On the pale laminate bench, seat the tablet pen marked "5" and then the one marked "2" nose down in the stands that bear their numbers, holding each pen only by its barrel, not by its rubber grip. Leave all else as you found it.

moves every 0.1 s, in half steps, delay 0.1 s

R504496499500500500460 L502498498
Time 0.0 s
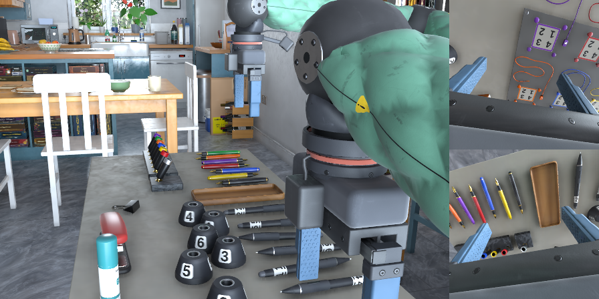C515 R512542495500600500522500402110e627497549 L523559337500600500522500402110e578551233

R506498491500500498460
R507498477501502494460
R509502453502502488500
R514510427503502482500
R515520409504504480460
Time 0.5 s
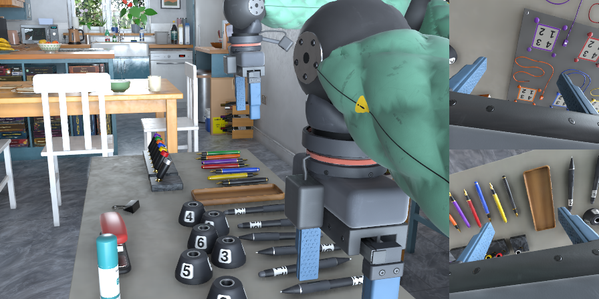C515 R513543488506600501521500402089e624490547 L523559337500600500522500402110e578551233

R515526399504504478460 L502496498
R515532399502504478472
R515538401502504478500
R515546401503504476500
R514548405502504478500
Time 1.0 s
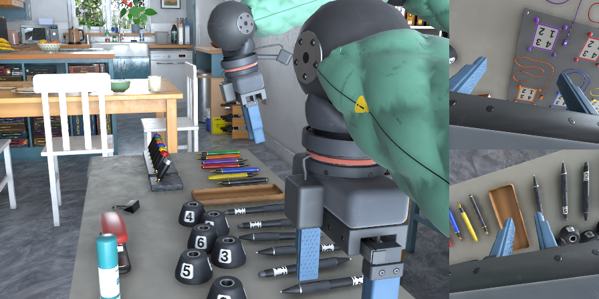C515 R517552464526597505518500402032e607469531 L523559337500600500522500402110e577550233

R515556409502504478500
R514560417502504478500
R513564433504504478500
R510564449504504480500
R508552471501504486500
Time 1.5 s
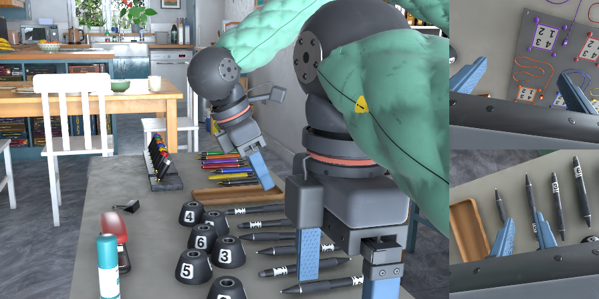C515 R519568443545589507515501401032e586463513 L523559337500600500522500402110e577550233

R507534487500502492500
R505516497
hold
hold
hold
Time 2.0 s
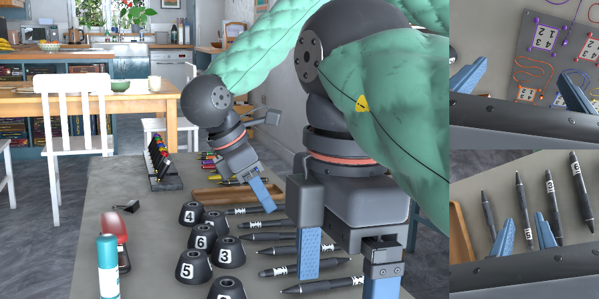C515 R520576440550587507514500401032e578466508 L523559337500600500522500402110e577550233

hold
hold
R502496500
R504494501
R504492501
hold
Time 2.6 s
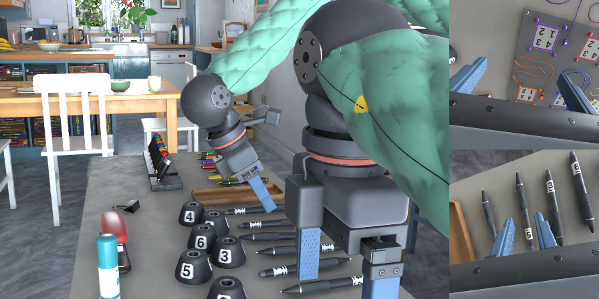C515 R520575440549587507514500401032e579466508 L523559337500600500522500402110e577550233

hold
hold
R502506498
R502516498
R502530498
R500538498
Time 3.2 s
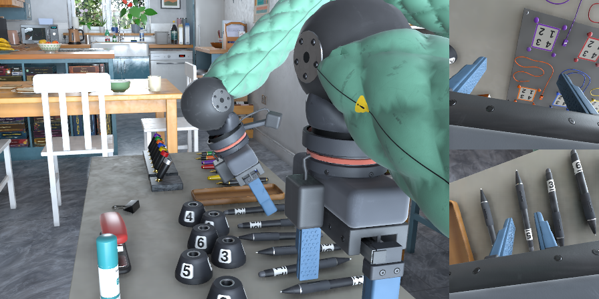C515 R520578440549587507514500401032e578466508 L523559337500600500522500402110e577550233

R500532498
R502520498
hold
hold
R502496500
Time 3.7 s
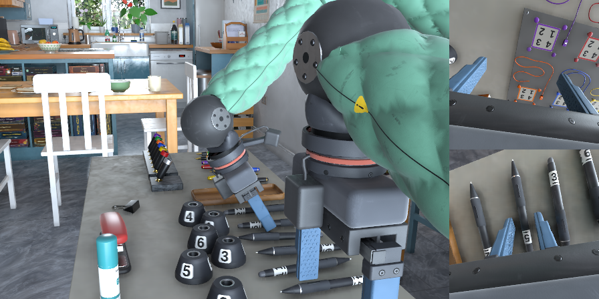C515 R520584440550587507514500401032e575469507 L523559337500600500522500402110e577550233

R502498500500502500468
hold
R500496498
hold
hold
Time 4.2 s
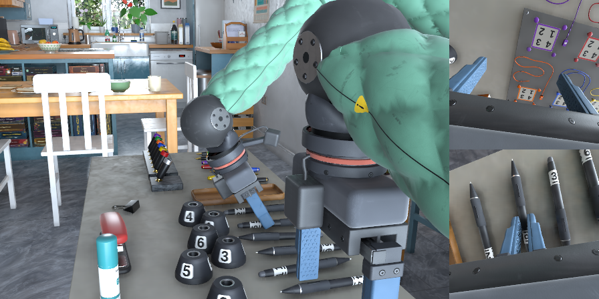C515 R520584440550587506513500401011e575469507 L523559337500600500522500402110e577550233

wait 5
R503496496
hold
hold
hold
R502488498500500502500
R502478498498498508500
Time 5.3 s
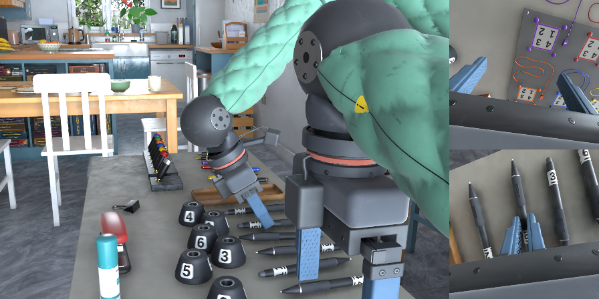C515 R520584440550587506513500401011e575469507 L523559337500600500522500402110e577550233

R501464496497498518500
R499452494497498528500
R494442487495498536500
R491440482492498539500
R486444477492498541500
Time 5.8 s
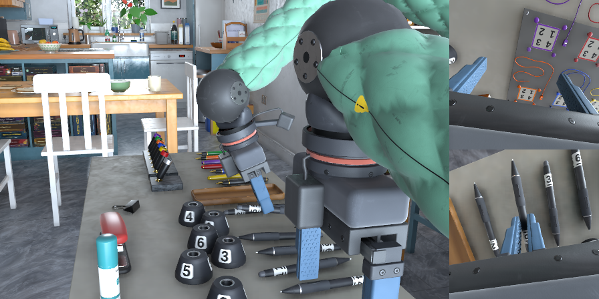C515 R519575439533594504514500401011e584465513 L523559337500600500522500402110e577550233

R483446474492500539500
R480448468492500539500
R476452465494498542500 L502498498
R475456461494498542500
R475458459492498541500
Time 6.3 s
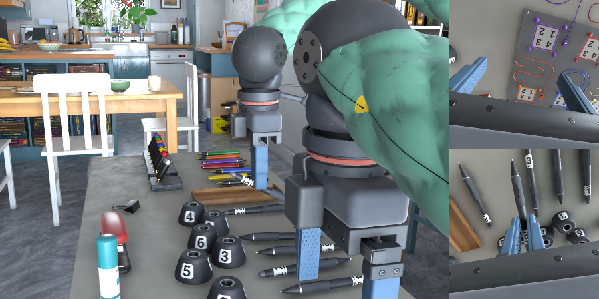C515 R514563432498600498516498401011e596461519 L523559337500600500522500402110e577550233

R472462456492498541500
R472466456492498541500
R468468453492498541500
R468470453492498539500
R468474453494498540500
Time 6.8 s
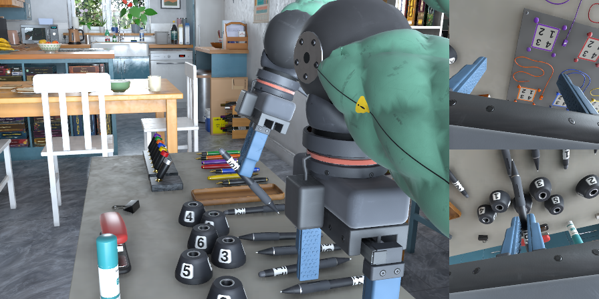C515 R506554421463593491518498402011e599456518 L523559337500600500522500402110e577550233

R467476451494498542500e472498478
R467480449492498541500e463514483
R465484448492498541500e454528487
R465488448492498541500
R465494450492498541500
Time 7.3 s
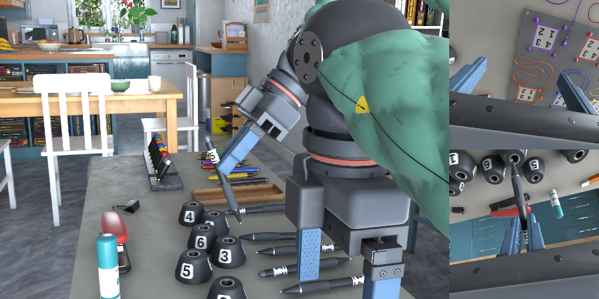C515 R497549408434574486520499402011e594456515 L523559337500600500522500402110e577550233

R470502457492498539500
R476508465494498533500
R486510477495500524500
R494508489497500514500
R501504496
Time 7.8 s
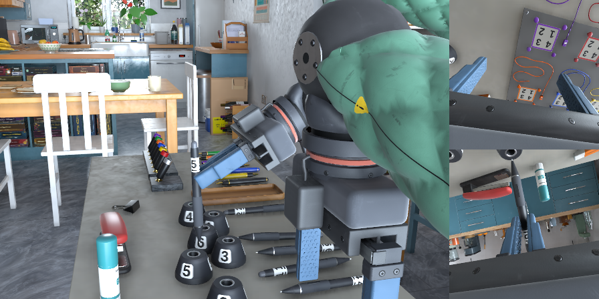C515 R490550398416551481522499402011e583468513 L523559337500600500522500402110e577550233

hold
hold
hold
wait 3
R502498500
hold
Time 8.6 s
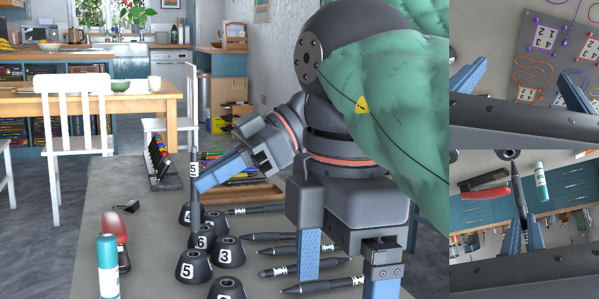C515 R490551398415548480522500402011e581470514 L523559337500600500522500402110e577550233

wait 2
R500498498
R500500498
R500504498
R500506498
R500508498
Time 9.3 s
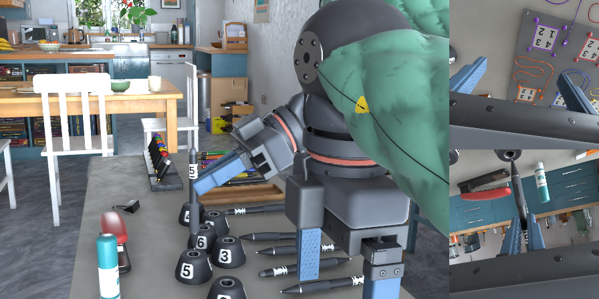C515 R489552398415548481522500402011e581470514 L523559337500600500522500402110e577550233

R502508498
R504508499
R504508499
R502508500
R502508500
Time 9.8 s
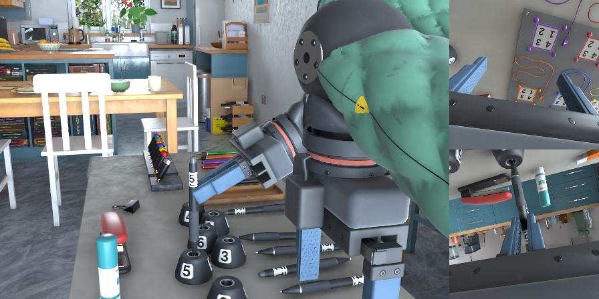C515 R489555398415548480522500402011e580472513 L523559337500600500522500402110e577550233

R502510498
R502508498
R502508498502500502500
R502508498
R502510498
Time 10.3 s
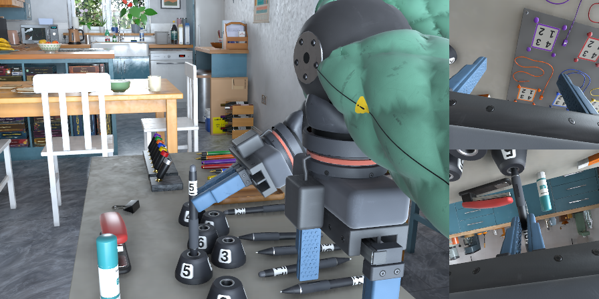C515 R489558398414548481522500402011e578474513 L523559337500600500522500402110e577550233

R502508498
R502508498
R502508498
R502506498
R502496498
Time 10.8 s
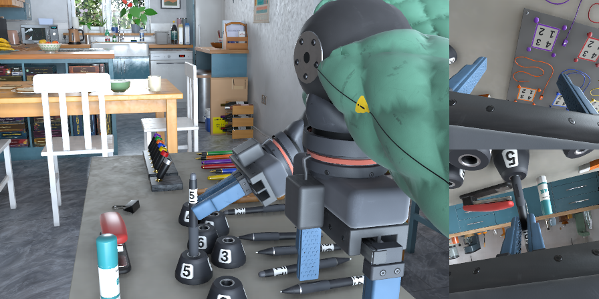C515 R489561398414547481522500402011e577475513 L523559337500600500522500402110e577550233

hold
hold
hold
hold
hold
R502496498500500500521
